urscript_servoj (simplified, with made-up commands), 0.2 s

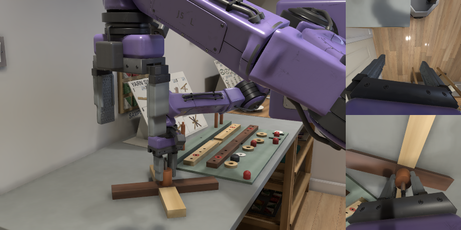R joints 45 9 111 83 -98 -115 127, 445 32 56, 0 0 -100, 42 91 0, 38. L joints 116 120 92 127 25 159 -164, 260 500 354, 0 0 -100, -98 21 0, 94. Torso joints 825. Base. Camera -23 935 490, 43 -87 -24, -90 -44 0
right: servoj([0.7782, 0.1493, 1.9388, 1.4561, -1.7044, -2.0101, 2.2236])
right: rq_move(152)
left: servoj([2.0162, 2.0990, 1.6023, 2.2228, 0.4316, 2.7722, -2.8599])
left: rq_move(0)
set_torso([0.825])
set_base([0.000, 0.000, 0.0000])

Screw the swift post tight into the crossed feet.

right: servoj([0.7591, 0.1413, 1.9597, 1.4555, -1.7216, -2.0254, 2.8133])
right: rq_move(255)
left: servoj([2.0148, 2.0977, 1.6043, 2.2214, 0.4318, 2.7735, -2.8609])
set_base([0.000, 0.000, -0.0003])
